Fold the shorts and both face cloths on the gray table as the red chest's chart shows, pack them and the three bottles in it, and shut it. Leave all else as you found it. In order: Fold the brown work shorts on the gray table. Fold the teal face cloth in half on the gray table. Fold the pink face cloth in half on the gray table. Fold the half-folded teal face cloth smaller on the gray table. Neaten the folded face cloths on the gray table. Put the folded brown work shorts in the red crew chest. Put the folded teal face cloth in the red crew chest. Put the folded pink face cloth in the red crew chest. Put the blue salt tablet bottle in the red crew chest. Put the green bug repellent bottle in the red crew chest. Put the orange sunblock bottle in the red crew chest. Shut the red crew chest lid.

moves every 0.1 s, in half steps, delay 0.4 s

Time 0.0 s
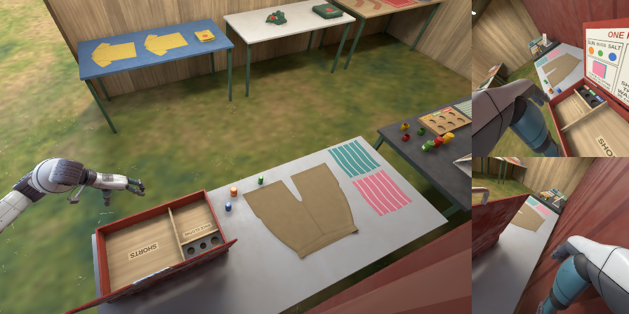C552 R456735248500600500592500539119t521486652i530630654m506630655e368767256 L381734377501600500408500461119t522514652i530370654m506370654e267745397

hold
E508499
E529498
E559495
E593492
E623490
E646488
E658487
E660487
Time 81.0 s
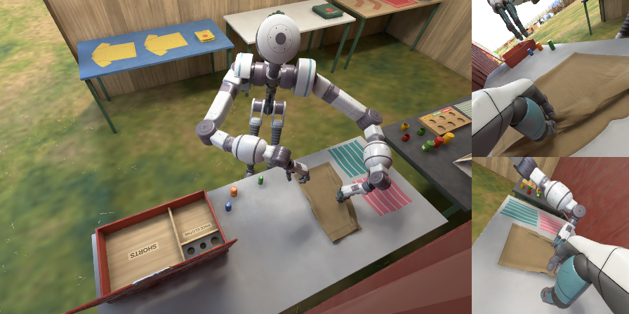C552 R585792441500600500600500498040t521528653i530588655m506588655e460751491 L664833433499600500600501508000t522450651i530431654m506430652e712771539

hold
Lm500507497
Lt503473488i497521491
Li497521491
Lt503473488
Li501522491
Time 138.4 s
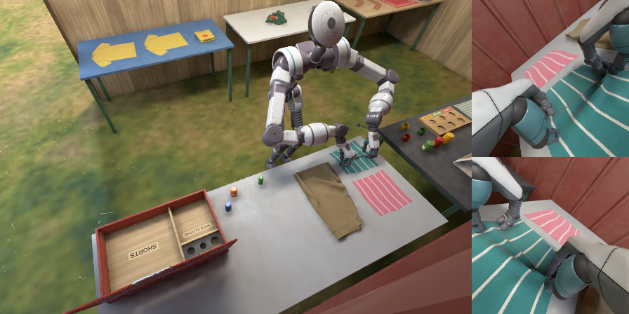C552 R686837507500600500556500417001t522549651i529569653m506571654e556777509 L731837526501600500481501598031t522467654i530416655m506415654e784772652

hold
Rt500497501 L500508500i501499500
R500506500 Li501500499
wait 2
R498508499 Lt500502500
Li499500501
hold
R500506500
hold
R500508500
hold
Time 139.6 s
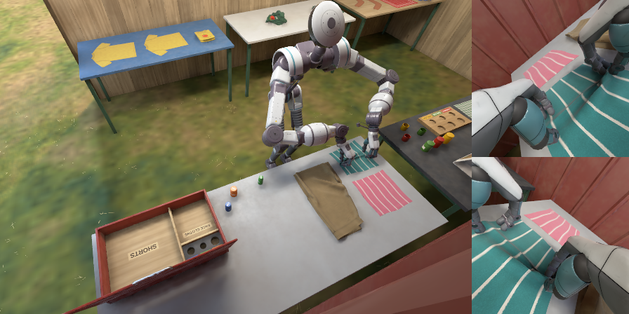C552 R686837507500600500556500417003t522547652i529570654m505571654e556777509 L731837526501600500481501598032t521468653i530416654m506415654e784772652

Li500499500
hold
R500506500
Li500499500
Lt501501500
R498508499
hold
Li500499500
R500506500
hold
R500508500
hold
hold
Lt500500501
R500506500 L500508500
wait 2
R500508500
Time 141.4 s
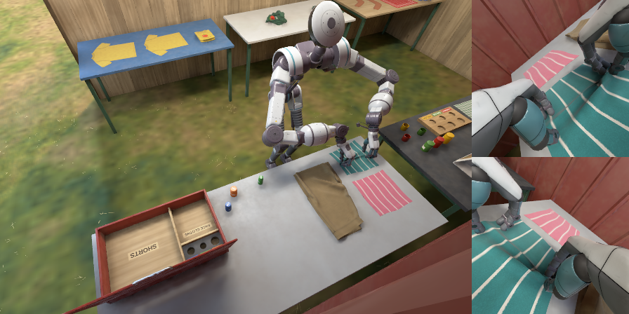C552 R686837507500600500556500417003t522547652i529570654m505571654e556777509 L731837526501600499481501598032t521468653i530416654m506415654e784772652

L502508501
hold
Lt501501500
R500506500 Li500501500
hold
Ri500502501m500501501 Lt500502500
hold
R498508499t499497501i501502500 L500506500
hold
Rt499496501i501503500 L500508500
R500506500i500501500
hold
Rt499496501m501501500
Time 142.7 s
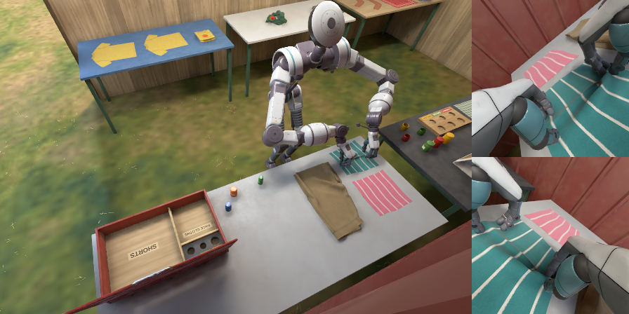C552 R686837507500600500556500417004t522546652i530571654m506571654e556777509 L731837526501600500481501598032t522468653i530416654m506415654e784772652

R498508499i500499500 Li500499501
Rt499496501
Rt499495502m500500501 Lt500501501
hold
R500506500m499500500
Li500499500
Rt500496501 L500508500
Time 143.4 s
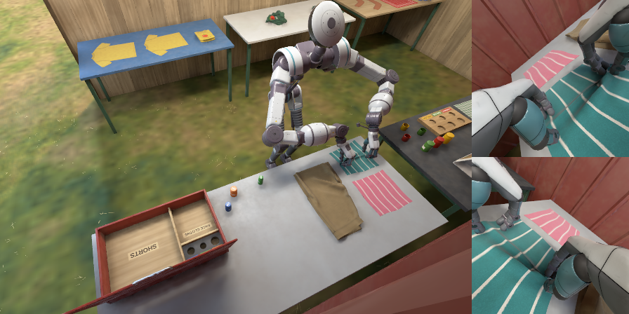C552 R686837507500600500556500417006t521545653i530572654m506572654e556777509 L731837526501600499481501598032t521468653i530417655m506415654e784772652

hold
hold
L502506501t500501500
Rt500496500 Li500500499
L500508500
Rt501497500
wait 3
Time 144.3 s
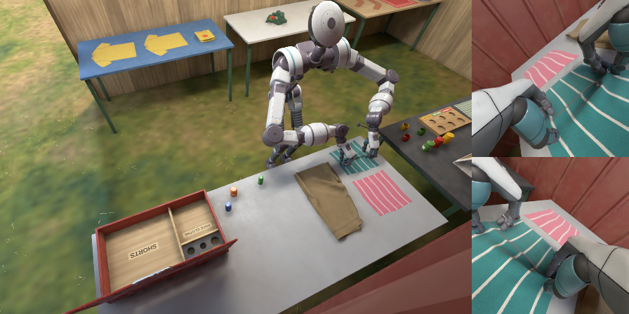C552 R686837507500600500556500417008t521544653i530571654m505572654e556777509 L731837526501600500481501598032t522468654i530416655m506415654e784772652

Rt501498501
Lt500502500
hold
R499508502
Rt501498500
Lt500501500
R500506500
Rt501498501
Rt501501500i500499500m500499500 L502508501
R500508500t501505499i500497499m500498499 Li500500501
Rt501508498i499496499m500497499
R498506499t501506498
Rt500503499
Rt500501500i500499500
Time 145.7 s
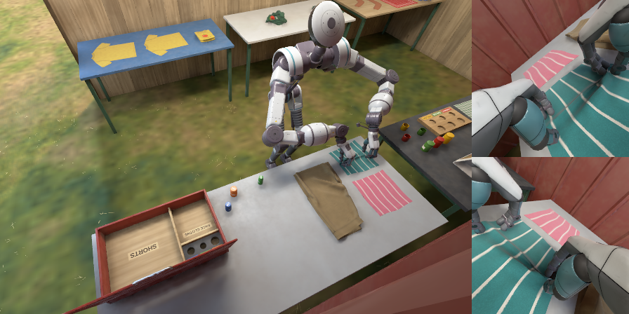C552 R686837507500600500556500417007t521544653i530571654m505571654e556777509 L731837526501600500481501598032t521468653i530416654m506415654e784772652

R500506500t500500501i501500500m501500500
R500508500
Rt500499500
L500508500
Rt500498500i499500500
R500506500m499500501
Lt500500501i500499500
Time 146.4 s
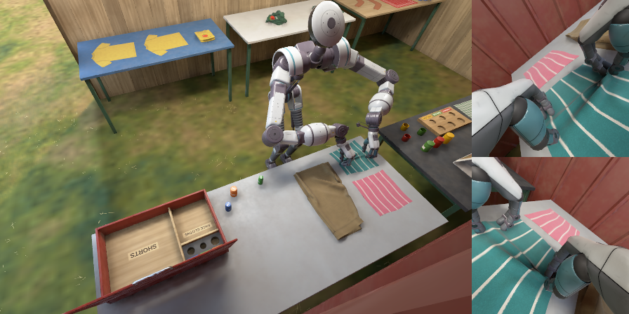C552 R686837507500600500556500417001t522548652i530569654m506570654e556778509 L731837526501600499481501598032t521468653i530417655m506415654e784772652

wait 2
R498508499 Li500499500
Rt500502500i500499500m500499500 L502506501
Rt500505499i500496499m500498499
Rt501507498i500495498 L500508500
R499506497 Lt499501500
Rt500505499i500497499 Li500501500
R501506498t500504499 Lt500502500
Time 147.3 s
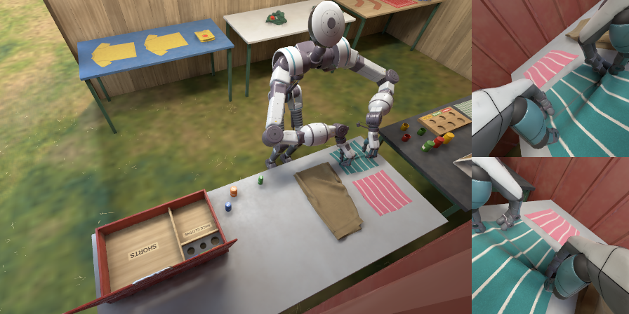C552 R686837507500600500556500417000t522548652i529569654m505569654e556778509 L731837526501600500481501598032t522467654i530415655m506415654e784772652

hold
hold
R498508499t500503500i500498500
Rt500502500
Lt500501500
R501506498m500499500
Rt500501500
Rt500500499i500499500
R498508499t501500500
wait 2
R500506500t500499500
